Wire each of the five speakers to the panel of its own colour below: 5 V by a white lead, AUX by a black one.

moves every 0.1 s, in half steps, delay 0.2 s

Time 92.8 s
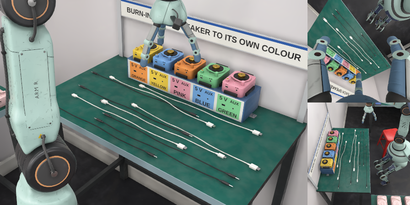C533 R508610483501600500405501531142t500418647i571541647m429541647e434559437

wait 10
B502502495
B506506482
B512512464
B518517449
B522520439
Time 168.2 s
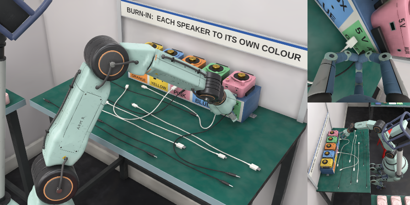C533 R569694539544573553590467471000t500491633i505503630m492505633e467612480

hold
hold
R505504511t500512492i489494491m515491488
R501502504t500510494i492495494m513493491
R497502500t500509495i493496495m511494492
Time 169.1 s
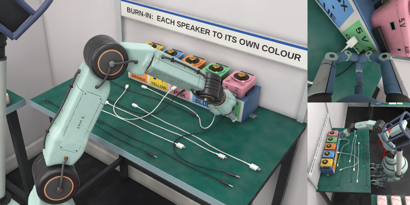C533 R568694539544572553590467471000t500492633i505504631m492506633e466611479

Rm507495495
R498502497t500505497i496497497m506495495
R497502495t500503497i499498498m504496496
R493500493t500498499i503501500m499499498
R489490488t500493499i508504501m494501499
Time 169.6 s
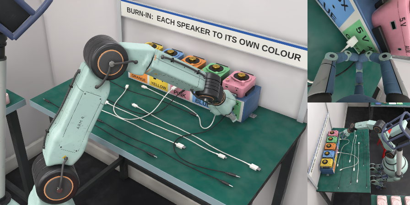C533 R568694538544572553590467471000t500492633i505504631m492506633e466611479

R486480483t500494500i506503502m495501500
R482468478493500507500t500493500i507504501m494503500
R475466476485498513500
R455472493479494515500t500497500m497502500
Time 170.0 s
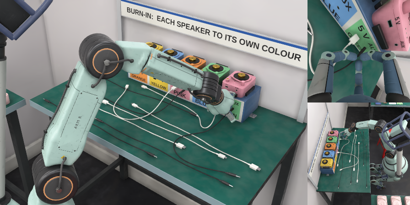C533 R565691535543574552590468471012t500485632i512507632m488507633e462609477

R432480519481490514500
R420490543484486509500
R415500556489482505500
R412504563492480506500
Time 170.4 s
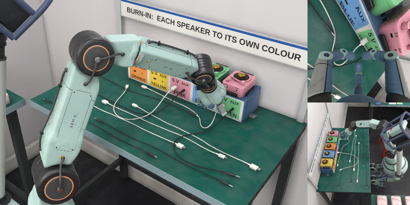C533 R552686538532584544595473482018t500483632i515508632m485509632e456606476

R414504562494482505500
R414504562494482505500
R414502562495480503500
R411504561495480503500
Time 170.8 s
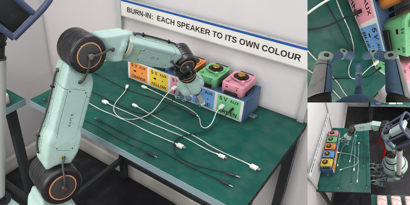C533 R533687551524587542597475496019t500483632i515508632m485509632e450605476

R412504559495482503500
R410502560497482502500
R410502560498480501500
R410502557500480503500
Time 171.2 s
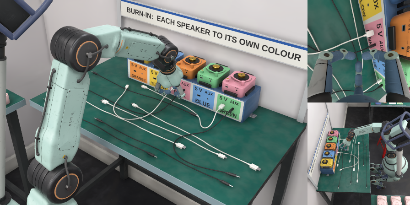C533 R513688565517589542597477511019t500483632i515508632m485509632e447604477

R410502557500482503500
R412502556498482501500
R409504555500480500500
R409504555501480502500
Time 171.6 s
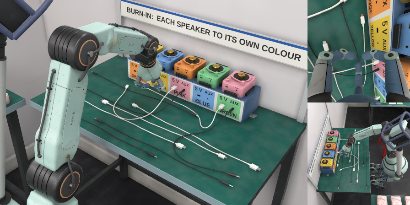C533 R493688578511590543594477524019t500483632i515508632m485509632e446605479

R414506555501482502500
R428524547501486502500
R444544535501488502500
R467548519
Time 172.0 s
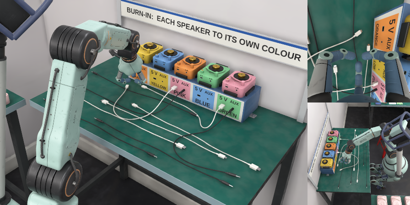C533 R474691590505590544590477536019t500483632i515508632m485509632e446606484

R487542507
R498524501
R500508500500498500500
hold
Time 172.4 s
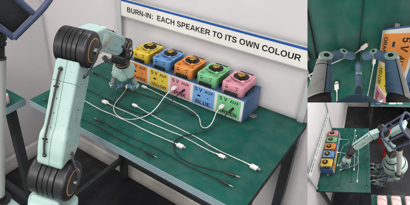C533 R470700592503590544589478539019t500483632i515508632m485509632e447608488

R502500499
R501502502
R499506516500504500500
R499510530498506501500
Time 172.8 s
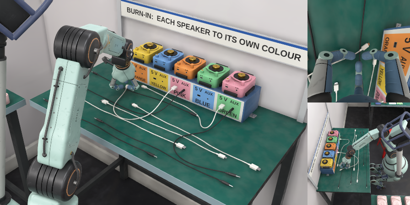C533 R470700592503590544589478540019t500483632i515508632m485509632e447608488

R501518532498506501500
R500524524501504502500
R501522514
R499518506500502500500
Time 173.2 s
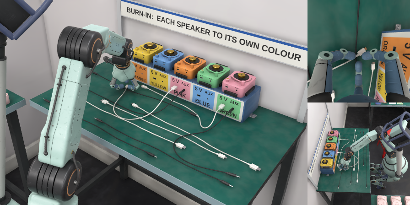C533 R470703598504590544591479536019t500483632i515508632m485509632e448611494

R500510500
hold
Rm499499501
hold
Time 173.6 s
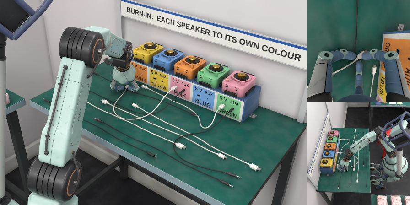C533 R470705599504590543591479535018t500483632i515508632m485509632e448612495

Rt500504501i496498500m503497501
R498504501
R497504502t500504500
Rt500504500i496498500m504497500
Rt500500499i499499500m500499500
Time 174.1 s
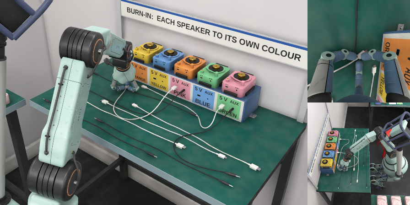C533 R470705599504590543591479535011t500487633i511507632m488508632e448612495

Rt500502499i497498498m503497498
Rt500504498i495497497m505496497
R500504500t500504498i494496496m506496496
Rt500502499i497498499m504497498
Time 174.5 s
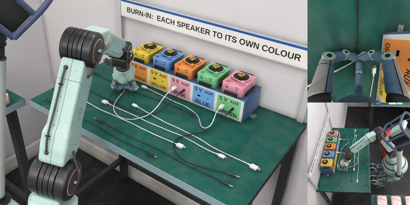C533 R470706599504590544591479535006t500489632i509505631m490507632e448612495

Rt500503498i497498499m504497497
Rm504497498
R500498500t500504498i497498499m504497497
R499490498i497498499m505496497
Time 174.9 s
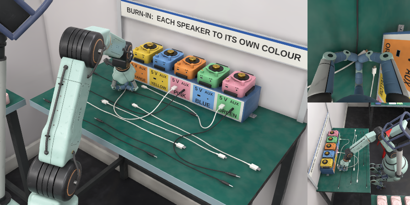C533 R470706599504590544591479535002t500490631i506503629m492506631e448612495

R499476498m504497497
R499466496t500503499i498499500m503497498
R499464496
R499470496m504497497
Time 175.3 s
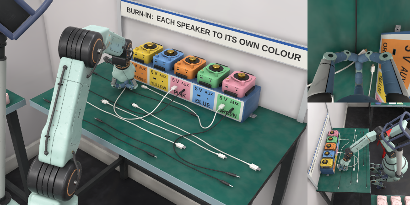C533 R470701599504590544591479535001t500490632i506503630m492505632e447611493

R499482496
R500494497
hold
hold
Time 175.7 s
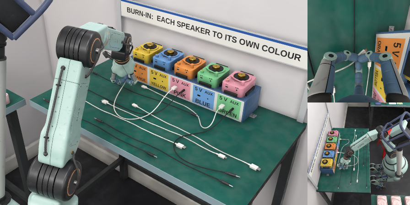C533 R470697598504590544591479535001t500491632i506503630m492505632e447610491

R499484491
R498464480
R500442463
R509430451
R529432445500504500500
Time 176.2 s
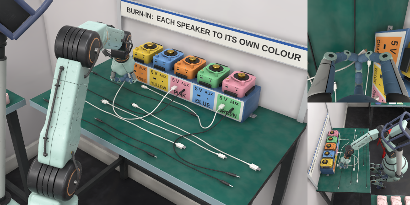C533 R469692595504590544591479535001t500491632i506503630m492505632e446607486

R551444441500508500500
R568466444500510500500t500504497i497498498m506496496
R582482446499512498500t500504498i497498499m505497497
R590490450499512498500i497498498m506496496
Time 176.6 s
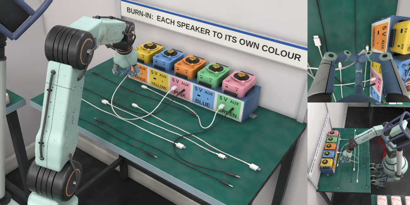C533 R477678583506590544592478532001t500491632i506503630m492505632e443603474

R589492453500512500500m505497497
R588492451500512500500t500505497i496498498m506496496
R585494451500512497500i495497497m507496495
R589494449502514496500i496498498m506496496
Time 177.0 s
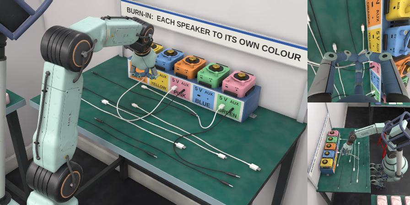C533 R497676571509590543595479523001t500491632i505503630m492505632e443603473

R590492447505514497500i497498498
R586492448505512497500
R586492448505512497500i496497497
R588490447506512495500t500506497i495497497m507495495
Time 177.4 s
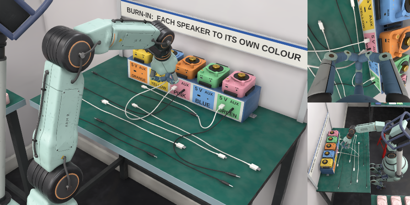C533 R516674560515588545596477514000t500491633i505503631m492505633e445603473

R583490448508512494500t500505497i496497497m506496495
R582490446508514494500i496498498m506496496
R584490445508514494500
R585492447508512494500m506496495
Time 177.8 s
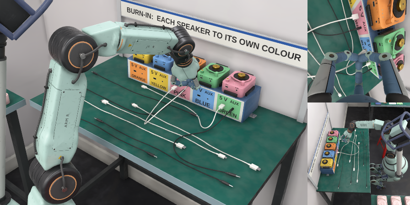C533 R535672548522585548596473504000t500491633i505503631m492505633e448604474

R581498454508510494500m506496496
R564514483508508494500i496497497m506496495
R547530511506506495500i497498498m506496496
R532528524505502497500
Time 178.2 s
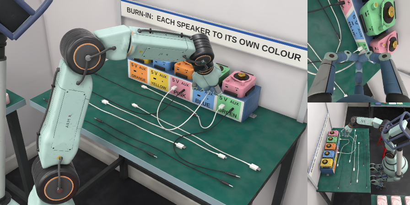C533 R553671537529581551595470494000t500491633i505503631m492505633e456606475

R520516525503500498500
R509506516
hold
hold
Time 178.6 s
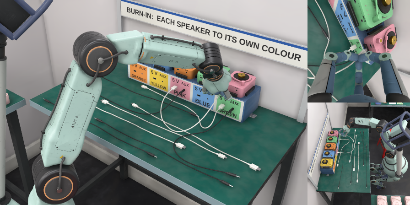C533 R560676542531579553595469492000t500491633i505503631m492505633e461609477

R500500500
R500500500500500497500
R500500500496502491500
R500500500492504486500
